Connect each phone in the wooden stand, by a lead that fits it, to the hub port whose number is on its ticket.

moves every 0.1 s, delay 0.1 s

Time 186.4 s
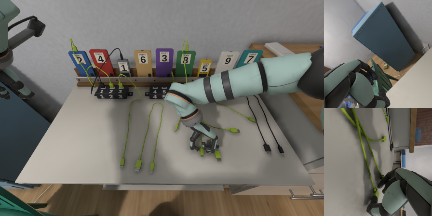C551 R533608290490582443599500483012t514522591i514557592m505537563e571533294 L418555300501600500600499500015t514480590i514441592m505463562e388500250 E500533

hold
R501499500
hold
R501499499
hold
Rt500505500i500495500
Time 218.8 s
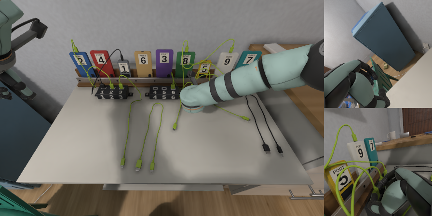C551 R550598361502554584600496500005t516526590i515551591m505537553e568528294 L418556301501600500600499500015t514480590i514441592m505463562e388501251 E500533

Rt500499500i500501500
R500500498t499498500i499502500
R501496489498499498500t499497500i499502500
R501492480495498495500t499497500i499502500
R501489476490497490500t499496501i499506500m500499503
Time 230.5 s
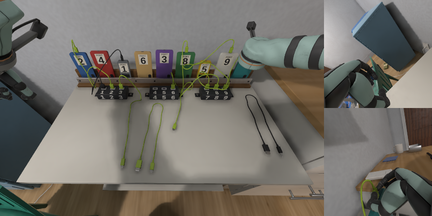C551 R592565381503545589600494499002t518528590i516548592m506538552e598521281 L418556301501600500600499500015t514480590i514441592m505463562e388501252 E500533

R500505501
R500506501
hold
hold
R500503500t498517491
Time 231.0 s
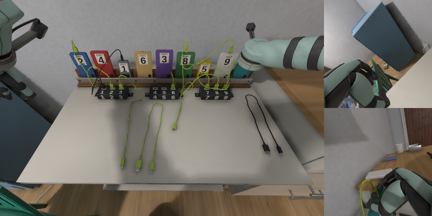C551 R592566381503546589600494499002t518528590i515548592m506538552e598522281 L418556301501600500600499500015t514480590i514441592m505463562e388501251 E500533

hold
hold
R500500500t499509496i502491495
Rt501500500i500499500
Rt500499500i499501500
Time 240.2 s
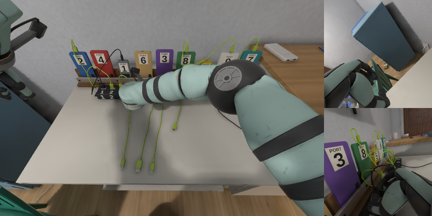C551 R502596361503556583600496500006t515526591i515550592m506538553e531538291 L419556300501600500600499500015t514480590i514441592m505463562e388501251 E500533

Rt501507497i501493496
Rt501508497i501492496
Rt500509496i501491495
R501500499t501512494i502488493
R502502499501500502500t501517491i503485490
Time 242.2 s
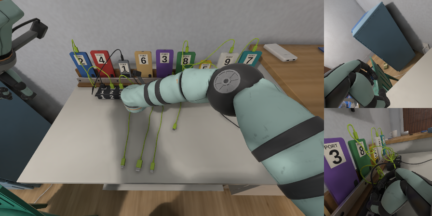C551 R503599362501555584600498500005t517526590i516550592m506538553e532540292 L419556301501600500600499500015t514480590i514441592m505463562e389501252 E500533

R501500500t499500500i500499500 L514507498496483502500
R502500501t500499500i500501500 L518509498495477502500
R502499499t500498500i500502500 L519510497494474502500
R501496488t500497500i500503500 L519510496494474503500
R502492476t500497501i500503500 L520511496494474504500e522505526
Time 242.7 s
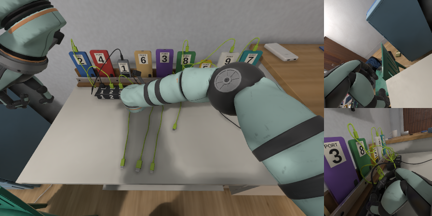C551 R503599360501555583600498500008t517524591i516551592m506538553e532539291 L426561299499600491593504537015t514480590i514441592m505463562e397500261 E500533

R506484467496500501500t498495501i499507500m500499504 L520511495494474505500e522505524
R512479462490501501500t498498500m500500505e513463497 L519511495495474505500e519509522
R523477465487501500500t498499499i499504500m500500505 L519511496495474506500e515513521
R533477470486501500500m500500505 L519512496495474506500e515514520
R539477474485501500500t499500500i499501500m500499504 L520512496495475507500
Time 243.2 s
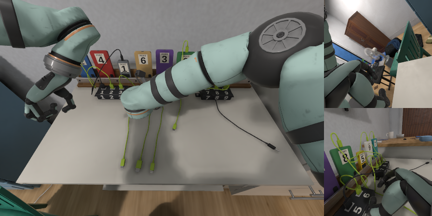C551 R508592344500564577600499500015t515520591i515558592m506537557e539523291 L436567297496598480566518573015t514480590i514441592m505463562e407504274 E500533

R541478476485501500500m500499503 L520512496495475507500
R542477477485501500500 L520511496495474508500
R541477477485501500500 L519511496496474509500
R541478477486501500500m500500501 L519512496496475509500
R541478477486501500500 L519512496496475509500
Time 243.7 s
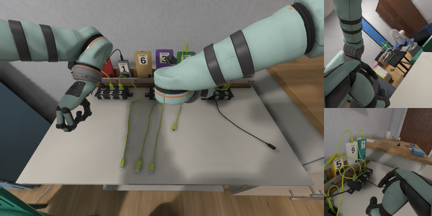C551 R532579329500584555600500500015t514520591i514559592m506536562e564506286 L447575295493594467516534593015t514480590i514441592m505463562e409516282 E500533

R542478477485501500500e544488480 L519511496496475510500
R542478477485501500500e543491478 L519511495496476511500
R542478477486501500500 L519512495496476512500
R541478477486501499500 L519511496497476512500
R540478477485500499500 L519511496497476512500
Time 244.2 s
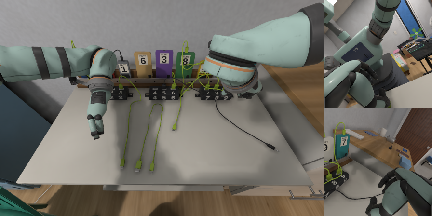C551 R552570318500594534600500500015t514520591i514559592m506536562e588498273 L456582294491590457470539587015t514480590i514441592m505463562e407530285 E500533

R541478477485500500500e534501472 L519511496497476513500
R540479478486501500500e535509475 L519511496497476514500
R539481479487501499500e528508476 L520511496497477514500
R533483481489501499500e521507479 L519511496498478515500
R526486485491500500500e514505484 L518511496498478515500
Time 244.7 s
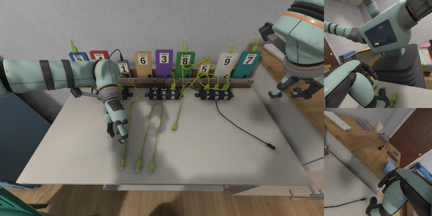C551 R576558304500600507600500499015t514520591i514559592m506536562e606498256 L468588291489583445423528557015t514480590i514441592m505463562e405536286 E500533

R514491491494500500500e506501492 L518511496498478516500
Re500499500 L518511496498479517500
L517512496499480516500
R500498499 L516513496499482514500
L515513496499487510500
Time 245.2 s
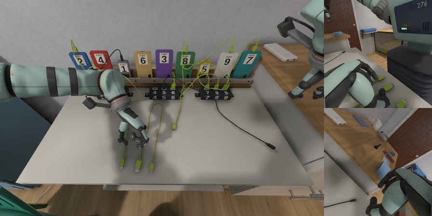C551 R581556301500600500600500499015t514520591i514559592m506536562e611500251 L478595290487576437403504525015t514480590i514441592m505463562e406537286 E500533

L513513496500493506500
L508507498501497502500
L502501499
hold
hold
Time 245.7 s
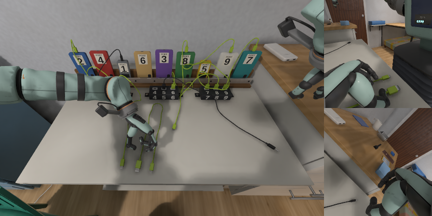C551 R581555301500600500600500499015t514520591i514559592m506536562e611500251 L483600289488574434401494512015t514480590i514441592m505463562e409538288 E500533

hold
hold
hold
L499499499
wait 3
L499504492500500499500
L498511485499500497500
L497514483499501496500
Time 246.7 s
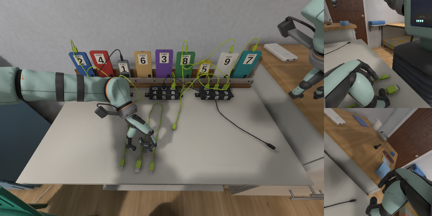C551 R581555301500600500600500499015t514520591i514559592m506536562e611500251 L483601287488574434401495512015t514480590i514441592m505463562e408538288 E500533

L497514485500501497500
L498512490500500498500
L500510496
L500505498
R500499499 L499502499
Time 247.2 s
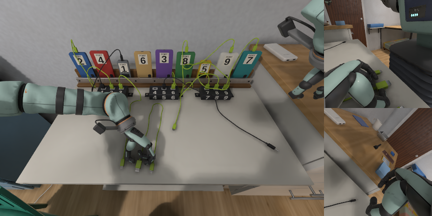C551 R581555301500600500600500499015t514520591i514559592m506536562e611500251 L482609282492574433401500513014t514480590i514442591m505463562e405544287 E500533

hold
hold
Lt500497500i499502500
Lt500495500i500505500
hold
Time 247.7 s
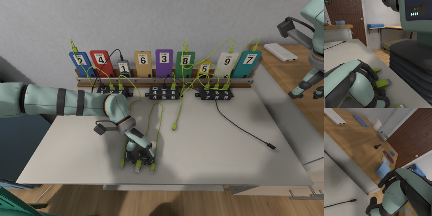C551 R581556301500600500600500499015t514520591i514559592m506536562e611500251 L482609281492574433401500512014t514480590i514442591m505463562e405544287 E500533

Li501505500
Lt500498500i501505500
Lt500498500i500505500
Lt500501499i500501499
Lt500497498i501504497m500500499
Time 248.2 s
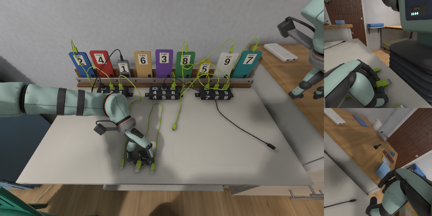C551 R581556301500600500600500499015t514520591i514559592m506536562e611500251 L482609282492574434401500513006t515475591i515449592m505463562e405544287 E500533

Lt501492496i502508495m500500497
Lt501490496i502510495
L500497499t501490496m500500497
L500487499503501498500t501493498i501507497m500500497
L500476500506503496500t500496499i500505498
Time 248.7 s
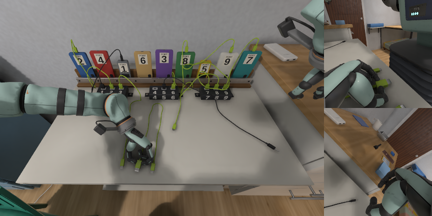C551 R581556301500600500600500499015t514520591i514559592m506536562e611500251 L482609282491574434401500513005t515474590i516450591m505463559e405544287 E500533

L499472507511505491500m500500497
L499473516516507487500
L499475522519509486500m500500498
L499477526520509487500m500500498
L500479528521510488500
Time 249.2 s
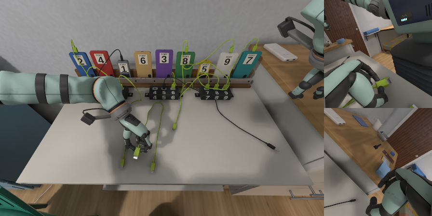C551 R581556301500600500600500499015t514520591i514559592m506536562e611500251 L482596289500589454404513525005t514474590i515450592m505463555e401537284 E500533

L500480528521510488500
L500482528521510489500m500499499
L499484530522511490500t500495498i501506497
L499487531523511491500t500496498i501505498
L500490531523510492500
